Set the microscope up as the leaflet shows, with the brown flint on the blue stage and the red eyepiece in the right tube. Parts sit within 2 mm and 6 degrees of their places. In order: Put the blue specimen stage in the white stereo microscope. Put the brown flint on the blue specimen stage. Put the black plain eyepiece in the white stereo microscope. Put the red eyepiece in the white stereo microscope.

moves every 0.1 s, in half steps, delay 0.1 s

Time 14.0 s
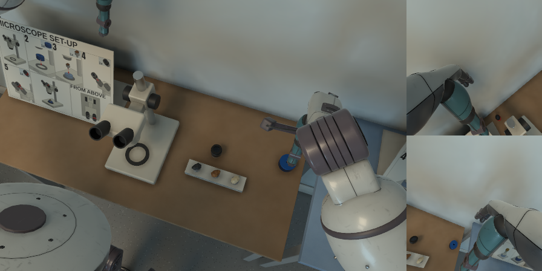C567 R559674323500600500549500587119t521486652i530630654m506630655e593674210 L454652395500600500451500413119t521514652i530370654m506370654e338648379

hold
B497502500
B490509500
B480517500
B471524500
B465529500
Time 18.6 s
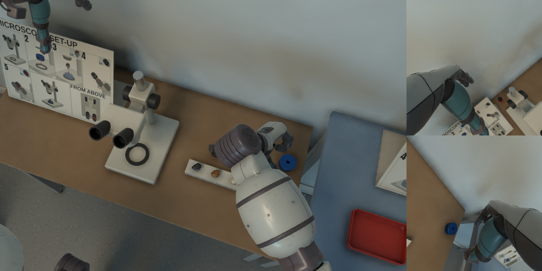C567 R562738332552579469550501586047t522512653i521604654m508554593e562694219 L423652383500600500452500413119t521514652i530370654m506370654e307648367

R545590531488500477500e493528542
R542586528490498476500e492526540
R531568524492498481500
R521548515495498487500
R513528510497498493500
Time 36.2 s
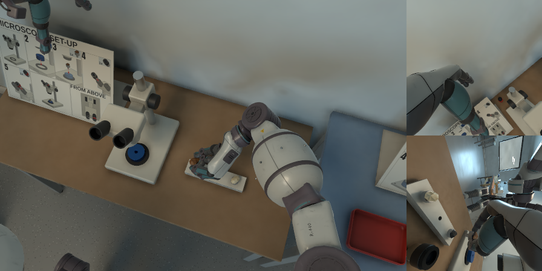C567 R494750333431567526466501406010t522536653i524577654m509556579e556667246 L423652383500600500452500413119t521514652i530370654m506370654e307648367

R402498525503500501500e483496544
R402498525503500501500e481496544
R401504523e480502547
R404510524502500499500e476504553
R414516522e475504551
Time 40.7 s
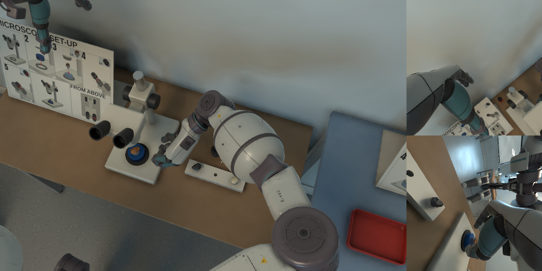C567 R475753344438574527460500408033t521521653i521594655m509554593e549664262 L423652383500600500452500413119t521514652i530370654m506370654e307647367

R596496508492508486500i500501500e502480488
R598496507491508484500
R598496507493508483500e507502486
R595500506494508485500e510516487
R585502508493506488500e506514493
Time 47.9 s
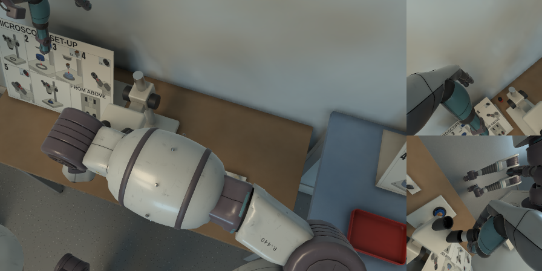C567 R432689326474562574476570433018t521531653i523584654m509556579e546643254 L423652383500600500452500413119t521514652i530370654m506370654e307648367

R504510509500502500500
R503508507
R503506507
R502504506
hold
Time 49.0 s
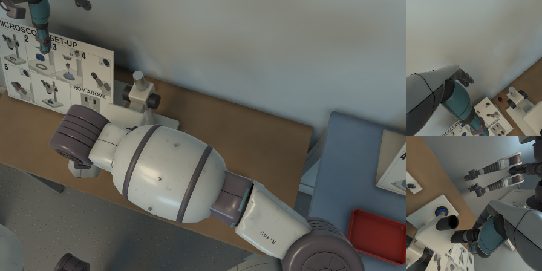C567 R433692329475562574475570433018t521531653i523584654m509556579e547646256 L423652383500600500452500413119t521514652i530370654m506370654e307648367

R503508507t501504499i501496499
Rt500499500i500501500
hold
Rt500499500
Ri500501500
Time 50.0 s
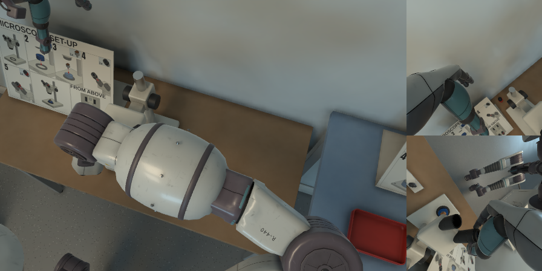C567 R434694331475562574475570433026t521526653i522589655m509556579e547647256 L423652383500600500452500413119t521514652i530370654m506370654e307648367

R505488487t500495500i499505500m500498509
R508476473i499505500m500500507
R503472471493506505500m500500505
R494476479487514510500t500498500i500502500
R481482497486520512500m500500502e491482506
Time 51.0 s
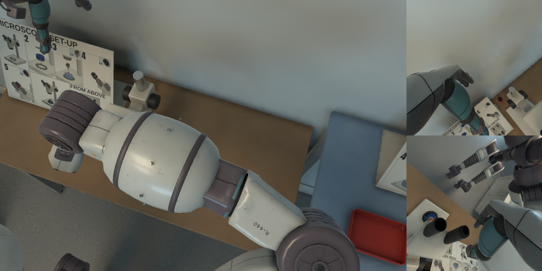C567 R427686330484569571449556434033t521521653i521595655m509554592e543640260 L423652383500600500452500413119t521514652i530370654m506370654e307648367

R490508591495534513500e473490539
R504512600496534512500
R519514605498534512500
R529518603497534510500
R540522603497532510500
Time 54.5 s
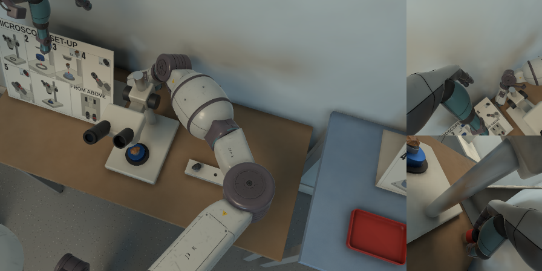C567 R452766408499593537400500496028t521524653i522591655m509554592e527694294 L423652383500600500452500413119t521514652i530370654m506370654e307648367

Rt500501500i500499500m500500501
Rt500503500i500498500m499500500
Rt500507499i501494499m500500498
Rt500502500i500497500m500501500
Rt500503500i500497500m500500501
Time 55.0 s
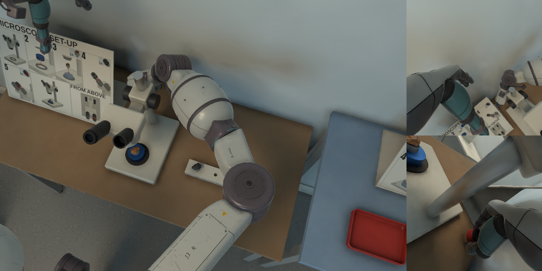C567 R452766408499593537400500496020t522529653i523585654m509554591e527694294 L423652383500600500452500413119t521514652i530370654m506370654e307648367

Rt500503500m500500501
Rt500510498i501491498m500500497
Rt501516496i502485496m500499496
Rm500500496
R500496500t502516497i503484496m500500496
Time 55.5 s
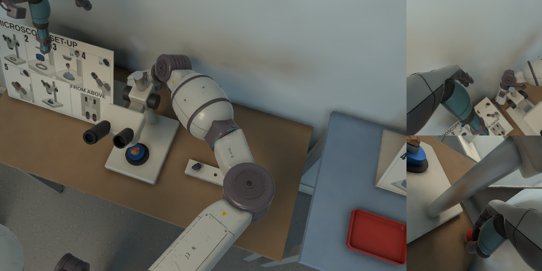C567 R452766408499593537400500496017t521531652i523584654m509554589e527694294 L423652383500600500452500413119t521514652i530370654m506370654e307648367

R500482500m500500496
R500462500i502484496m500500496
R500438500m500500496
R500428500
R499452498m500500496
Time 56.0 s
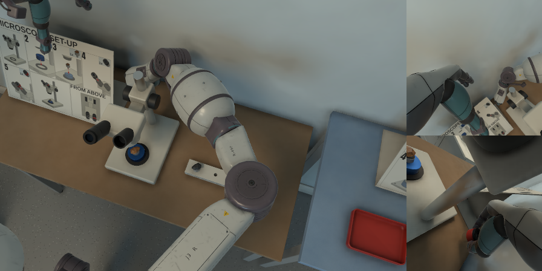C567 R452755408499593538400500496017t521531653i523584654m509554582e528688294 L423652383500600500452500413119t521514652i530370654m506370654e307648367

R500484500
hold
Rm500502498
R500496500
R507480501501500497500
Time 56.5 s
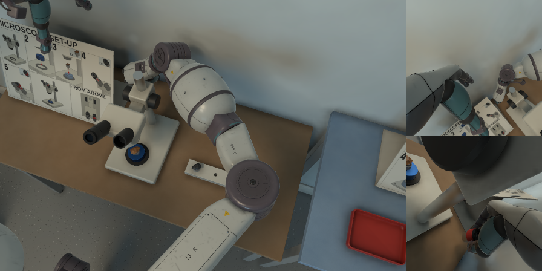C567 R452753408499593537400500496018t521531653i523584654m509555579e528687294 L423652383500600500452500413119t521514652i530370654m506370654e307648367

R513462505504502494500
R520438507509502490500
R522418506512502487500e507432491
R517402504513500484500e505420487
R507394495512498482500e501414487
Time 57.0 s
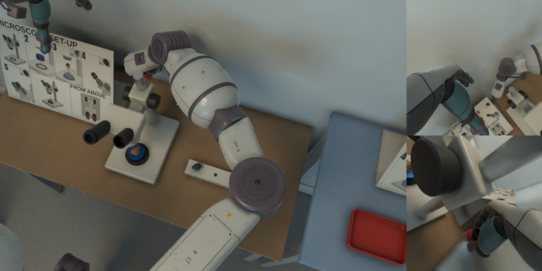C567 R458734410509589545401511498018t521531653i523584654m509556578e529673291 L423652383500600500452500413119t521514652i530370654m506370654e307648367

R494392485514496481500e501416482
R483394474514492481500
R474404459511488480500
R468408448510482481500
R463418435508478482500
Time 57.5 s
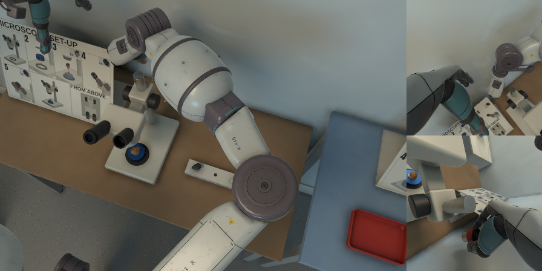C567 R453707402519580557405529491018t522531653i523584654m509556578e530652285 L423652383500600500452500413119t521514652i530370654m506370654e307647367

R463428425504474483500
R468438416502470484500
R472446410502468484500e511460463
R479452405500466485500e516468459
R485456400498464486500e518474458
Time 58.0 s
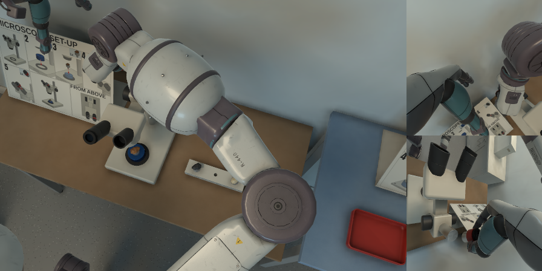C567 R445690379514574565416544468018t522531653i523584654m509556578e533640275 L423652383500600500452500413119t521514652i530370654m506370654e307648367

R491462400497464486500
R496464400497466486500
R502470400497464486500
R507474400497464486500
R509478399498464486500e524490447
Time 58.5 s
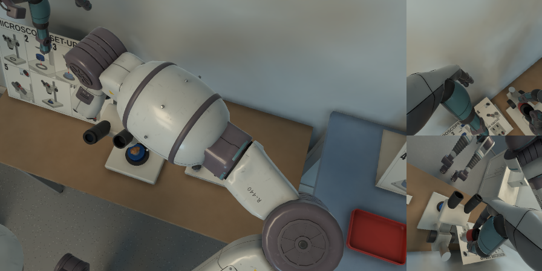C567 R444681352501574568438554443018t522531653i523584654m509556578e540637263 L423652383500600500452500413119t521514652i530370654m506370654e307648367

R510482399500466485500e527508454
R510494399502466484500e529528465
R512510402504468483500e529526460
R512526417507472484500
R509538432509476485500
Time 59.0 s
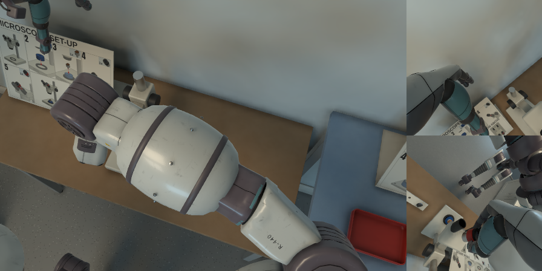C567 R446681326492570571466565432018t522531653i523584654m509556578e547641250 L423652383500600500451500413119t521514652i530370654m506370654e307648367

R506540452507484491500
R504534472504490494500
R502520488
hold
R500500500500500500500
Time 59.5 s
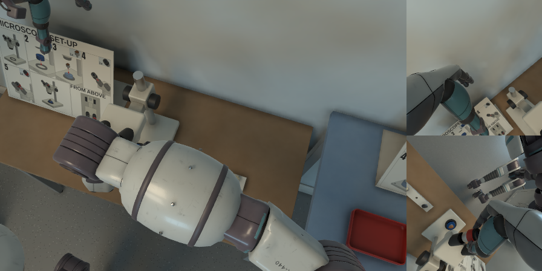C567 R447687319489567573476570432018t522531653i523584654m509556578e550645245 L423652383500600500452500413119t521514652i530370654m506370654e307648367

hold
hold
R504506505502498499500
R505512513506498500500
R505512513
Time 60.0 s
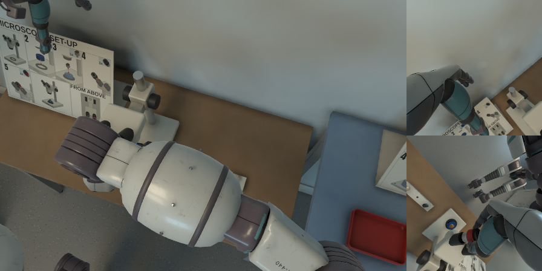C567 R447688320489566574477571433018t522531653i523584654m509556578e550645245 L423652383500600500452500413119t521514652i530370654m506370654e307648367

R504508509
R503506507
R503508507
hold
R501502502
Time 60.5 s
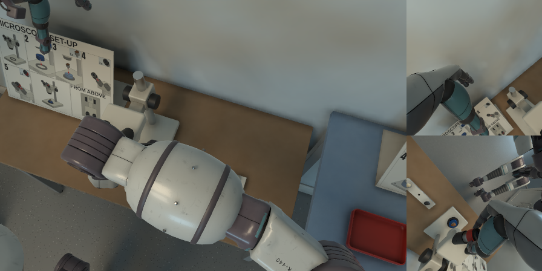C567 R448691322488565575477572434018t521531653i523584654m509556578e551647246 L423652383500600500452500413119t521514652i530370654m506370654e307648367

hold
hold
R502504506
R505510511
R505514513e504502498
R505514511t502512497i502488497
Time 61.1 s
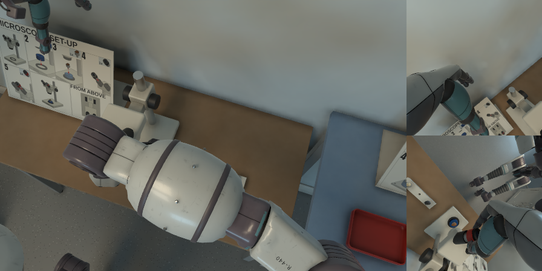C567 R449692324488565575476572434018t522532653i523584654m509556578e551648246 L423652383500600500452500413119t521514652i530370654m506370654e307648367

R503508507t501504499i501496499
Rt500499500i500501500
hold
Rt500499500i500501500
hold
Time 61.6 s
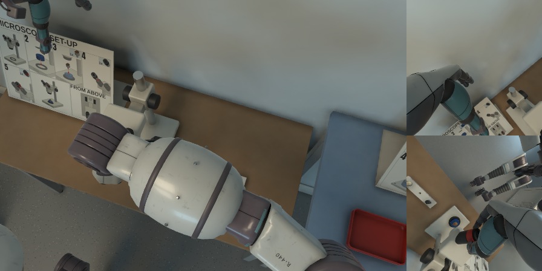C567 R449694325488565575476572434021t521530653i523586654m509556578e551649246 L423652383500600500452500413119t521514652i530370654m506370654e307648367

Rt500497500i499503500
hold
Rm500500501
Rt500498500m500499506
R501498497t500498500i500502500m500499507
R503488486t500495500i499505500m500500507
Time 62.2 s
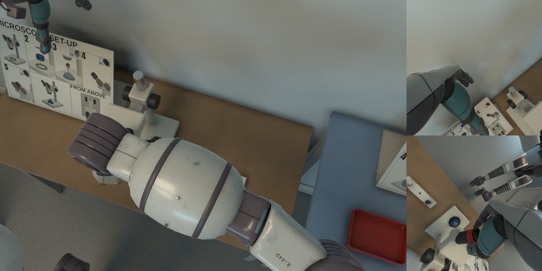C567 R449694325489565575476572434025t521527653i522589654m509556580e551649246 L423652383500600500452500413119t521514652i530370654m506370654e307648367

R504474472t500495500i499505500m500500507
R507454458m500500507
R507438449i500502500m500499505
R510424446
R511418448m500500501e507490465
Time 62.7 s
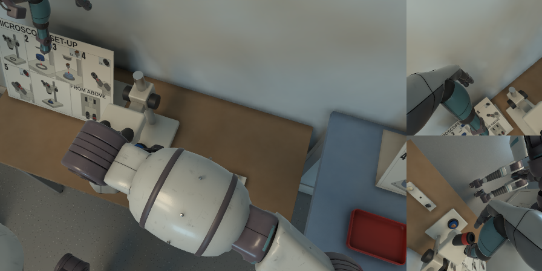C567 R451682315489565575476572435033t521521653i521595654m509554592e553644237 L423652383500600500452500413119t521514652i530370654m506370654e307648367

R512422454e505494474
R510434461e504500488
R508450471500500500500e504510500
R505466481e500508506
R503484490e501502502
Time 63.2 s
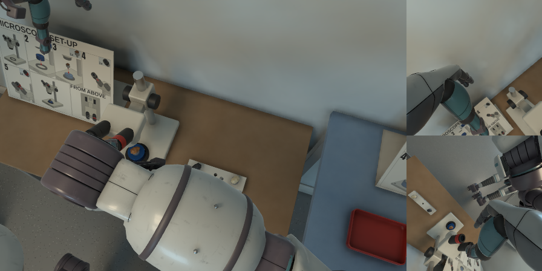C567 R454665304488564576476572435033t521521653i522595654m509555593e554645233 L423652383500600500452500413119t521514652i530370654m506370654e307648367

Re501498497
hold
hold
hold
hold
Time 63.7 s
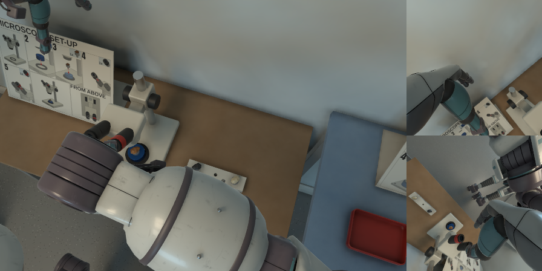C567 R454663303488565576476572435033t521521653i522595654m509555593e554644233 L423652383500600500452500413119t521514652i530370654m506370654e307648367

hold
hold
hold
hold
hold
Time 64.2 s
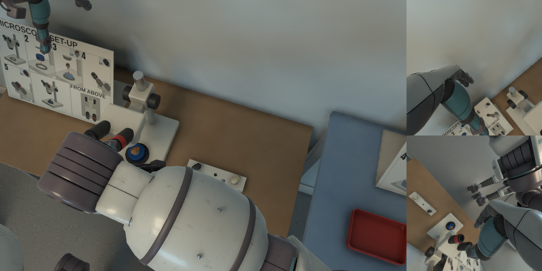C567 R454663303488565576476572435033t521521653i522595654m509555593e554644233 L423652383500600500452500413119t521514652i530370654m506370654e307648367

done
